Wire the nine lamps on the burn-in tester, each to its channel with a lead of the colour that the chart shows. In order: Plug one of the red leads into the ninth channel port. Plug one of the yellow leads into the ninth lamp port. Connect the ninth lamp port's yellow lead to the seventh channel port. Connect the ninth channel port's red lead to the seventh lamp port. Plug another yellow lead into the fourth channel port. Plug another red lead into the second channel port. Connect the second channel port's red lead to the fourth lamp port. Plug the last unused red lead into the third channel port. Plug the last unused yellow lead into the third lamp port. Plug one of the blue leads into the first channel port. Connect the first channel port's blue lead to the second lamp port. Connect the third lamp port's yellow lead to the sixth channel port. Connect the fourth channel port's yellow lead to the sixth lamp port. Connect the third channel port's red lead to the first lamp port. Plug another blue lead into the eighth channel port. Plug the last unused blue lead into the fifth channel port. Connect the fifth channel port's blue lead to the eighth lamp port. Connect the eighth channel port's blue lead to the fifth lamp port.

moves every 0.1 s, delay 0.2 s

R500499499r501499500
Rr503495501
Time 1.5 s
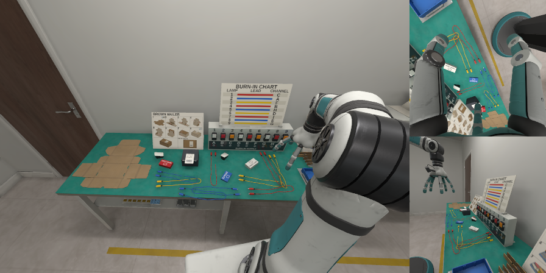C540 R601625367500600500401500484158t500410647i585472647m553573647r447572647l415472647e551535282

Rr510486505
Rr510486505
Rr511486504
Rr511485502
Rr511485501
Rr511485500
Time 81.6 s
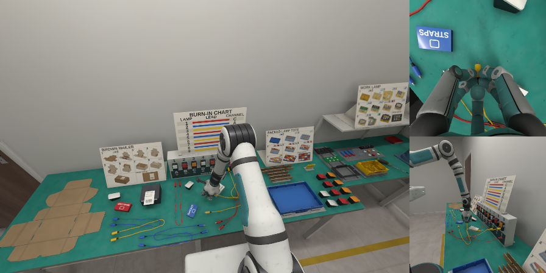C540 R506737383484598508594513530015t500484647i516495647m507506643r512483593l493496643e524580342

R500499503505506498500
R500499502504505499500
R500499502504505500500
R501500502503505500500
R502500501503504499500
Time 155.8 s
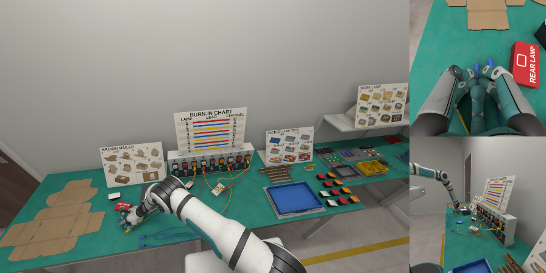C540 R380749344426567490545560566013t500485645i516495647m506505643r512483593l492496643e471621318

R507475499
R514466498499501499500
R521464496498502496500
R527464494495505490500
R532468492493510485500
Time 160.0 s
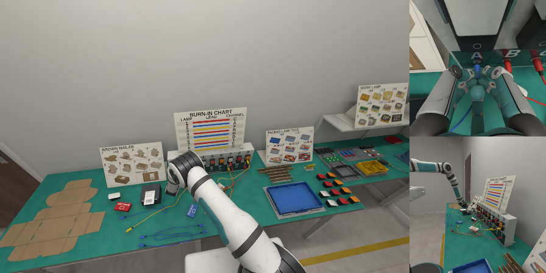C540 R450737413492568573565559451013t500485645i516495647m505506643r512483593l491497643e485604332

R499494511t500498502
R499495511m493488491
R499495512l514502491
R500495509
R499494508l513503492
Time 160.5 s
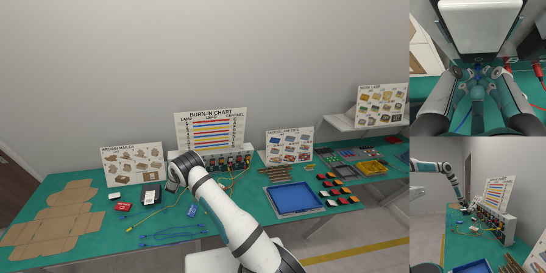C540 R449736416492569572565558451015t500483646i516495647m504509643r512483593l490500643e486604333

R499497506
R500499503
R500501499
R501502496
R501500496
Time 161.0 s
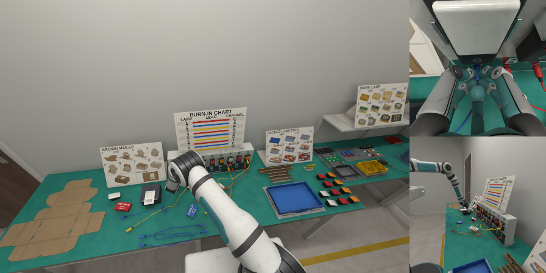C540 R449737415492568572564559451015t500483646i516495647m505507643r512483593l491498643e486604332

hold
hold
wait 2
Rm504506500l493498500
hold
Rm504506500l493498500
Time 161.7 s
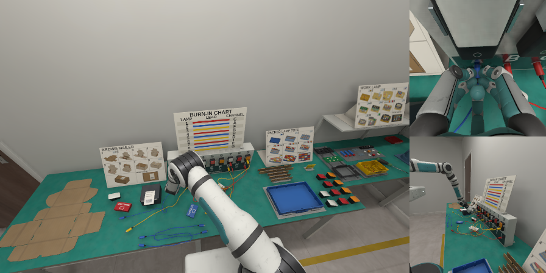C540 R449737415492568573564559452016t500483646i516495647m508507642r512483593l490496642e486604332

Rm505508502l492497502
Rm502504503l496499503
Rm499501502l500501502
Rm497498501l503501501
Rm498499501l502501502
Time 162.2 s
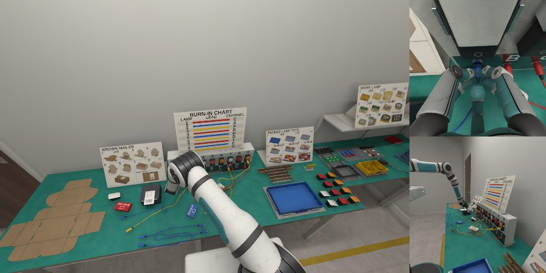C540 R449737415492568573564559452021t500483646i516495647m511514645r512483593l483494645e486604332

Rm499499501
hold
hold
R501489490
R501477479
R498467470500497500500
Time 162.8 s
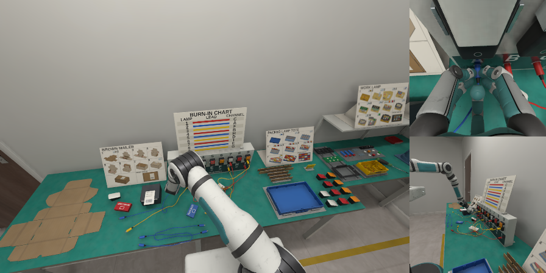C540 R449735413492568573564559452020t500483647i516495647m510513646r512483593l484495647e486602331

R496464464500492500500
R494464460500487500500
R493468457500484500500
R494478452500482500500
R496488448500482501500
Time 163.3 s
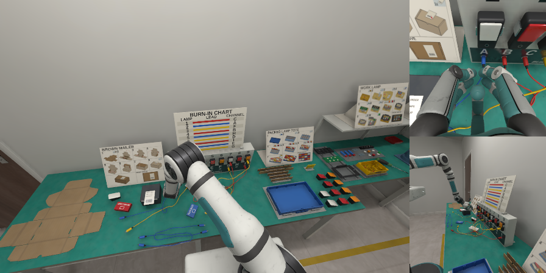C540 R446718394479568571572559464020t500483646i516495647m510513646r512483593l484495647e487581322

R498495445500482501500
R498498445500481500500
R495500445500481500500
R489500448500481501500
R475500459500481501500
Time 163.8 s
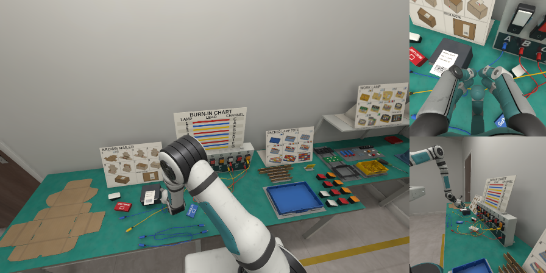C540 R443714365457568560580560490020t500483646i516495647m510513646r512483593l484495647e486572314

R460500472500481500500
R451500483500481500500
R448499489499481501500
R447499491499481501500
R447501492500481500500
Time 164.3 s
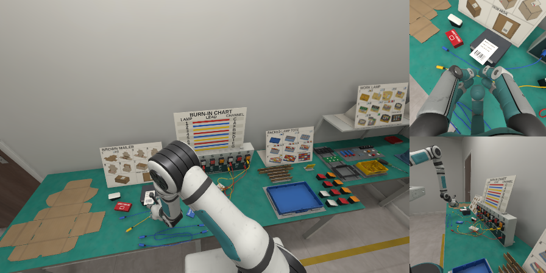C540 R421715350439567542578560517020t500483646i516495647m510513646r512483593l484495647e481574309

R450511493500481500500
R455522494500482501500
R465533494500489501500
R474538495500495501500
R482534496
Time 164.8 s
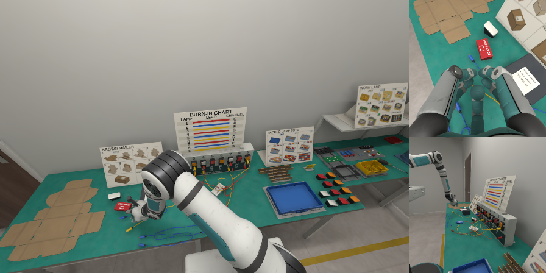C540 R396724346429567522569560540020t500483646i516495647m510513646r512483593l484495647e474587310

R489525498
R495513499
hold
hold
hold
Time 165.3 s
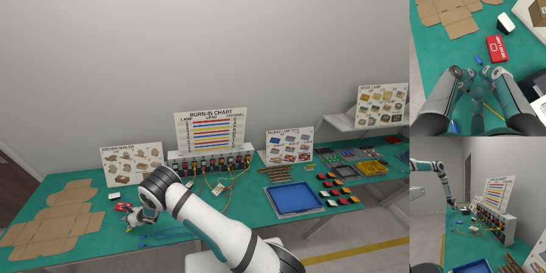C540 R390735345428567521568561541020t500483646i516495647m510513646r512483593l484495647e469599311

R501499499
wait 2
R493503504501497501500
R484507510501493503500
R479511514501490504500
R477513514501490505500
R481518511501493503500
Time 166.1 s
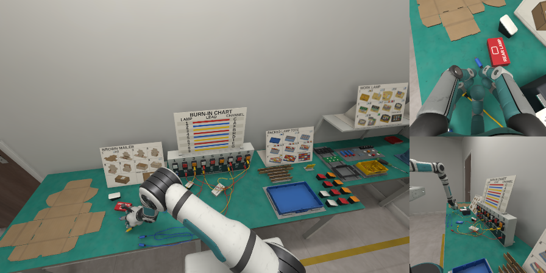C540 R384738349425564515562562547020t500483646i516495647m510513646r512483593l484495647e469607314

R487521506
R494519502500500501500
R498514500
R500506500
Rm500501501
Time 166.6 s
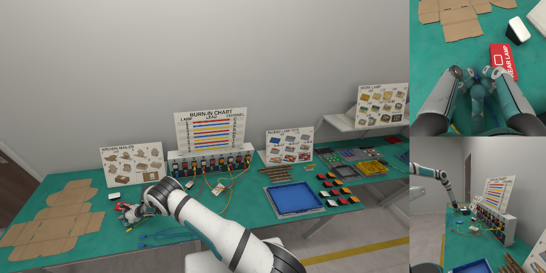C540 R377748352422562511557564551019t500483646i516495647m510512646r512483593l485494646e469621316

R501501499m499503502l497503501
Rm499505503l496504501
Rm493496499l506506499
Rm489489491l513508492
Rm490490491l512507492
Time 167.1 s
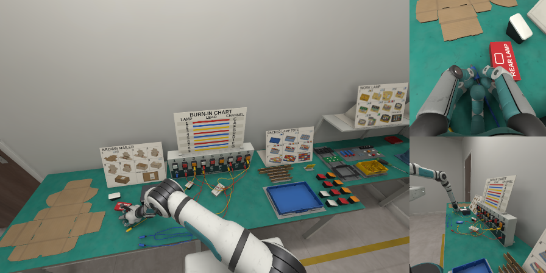C540 R377748352422561511557564551017t500483646i516495647m508509646r512483593l488495646e469622316

Rm493495495l504505496
Rm494498497l502505498
hold
Rl502505498
hold
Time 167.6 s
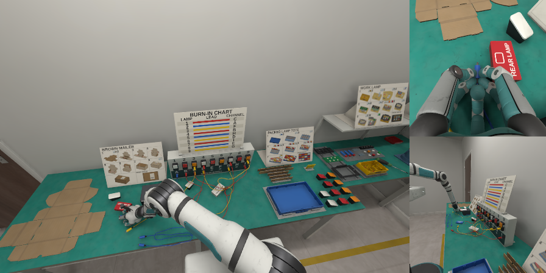C540 R377749352422562511558564551015t500483646i516495647m505507644r512483593l490496644e469622316

Rl501504499
Rm495497497
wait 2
Rm492488490l514505490
hold
Rm492489491
Rm490491492l511507492
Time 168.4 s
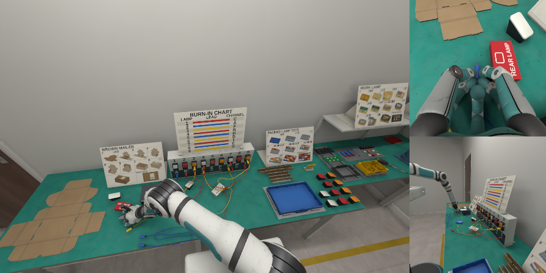C540 R377749352422562511558564551014t500483646i516495647m506505643r512483593l492495643e469622316

Rm490492492
hold
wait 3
R503488499
R507476497
R515466492500502500500
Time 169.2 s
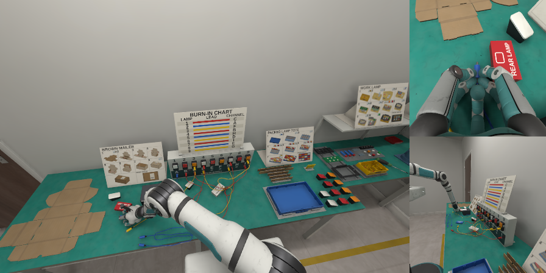C540 R377748352422562511558564551014t500483647i516495647m506505643r512483593l492495643e469620316

R523464485500504500500
R530466477500510500500
R536472472500515500500
R543476476500518499500
R547479486500519499500
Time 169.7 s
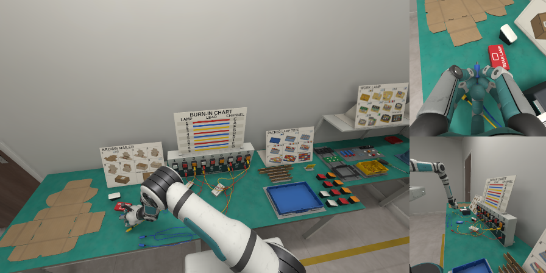C540 R392729342425562524565564541014t500483647i516495647m506505643r512483593l492495643e470597310

R550483499500519500500
R551487509500519500500
R550489515500519500500
R549489517500519500500
R550489517500519499500
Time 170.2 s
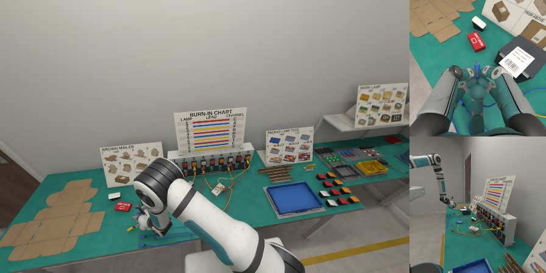C540 R416722344436562545575564518014t500483647i516495647m506505643r512483593l492495643e473583306

R550489518500519499500
R548490521500520500500
R545491525500520500500
R538493534501519499500
R532496541500519499500
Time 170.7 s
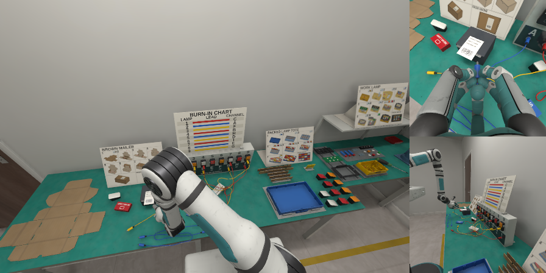C540 R442717356456563564577564491014t500483647i516495647m506505643r512483593l492495643e480576309

R525497546500519500500
R522498549500519500500
R521498549500519499500
R521498548500517499500
R519498546501510500500
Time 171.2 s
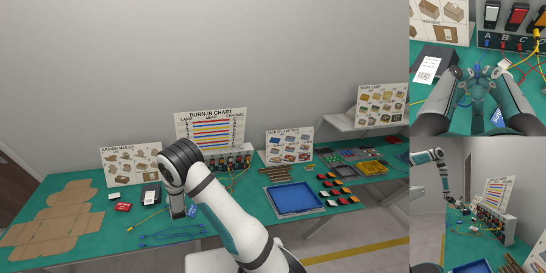C540 R456715381480563575570563465014t500483647i516495647m506505643r512483593l492495643e486577318

R518499544501504500500
R514498536
R509498525
R504499512
hold
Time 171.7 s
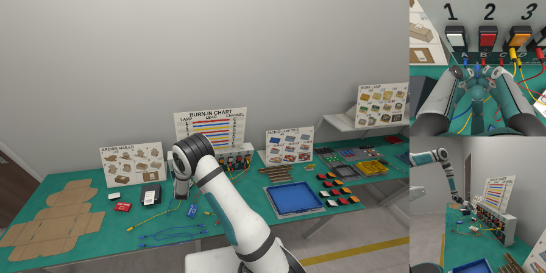C540 R464715402488563577566563459014t500483647i516495647m506505643r512483593l492495643e493580326

hold
hold
hold
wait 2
R504499503498500500500
R508500507496499499500
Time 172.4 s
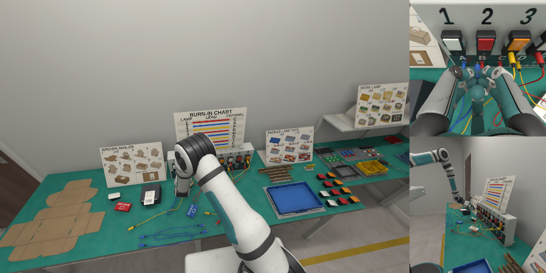C540 R464715403488563577566563459014t500483647i516495647m506505643r512483593l492495643e494580327

R509500510496499499500
R508500510496500500500
R505500509
R503499509
R501499508
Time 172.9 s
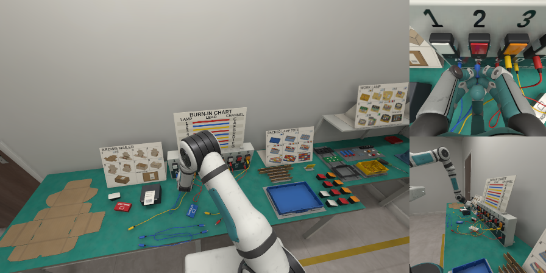C540 R467716408488568572567559456014t500483647i516495647m506505643r512483593l492495643e497579329

R499499507
R500499506
R500497508
R499496509
R499496511
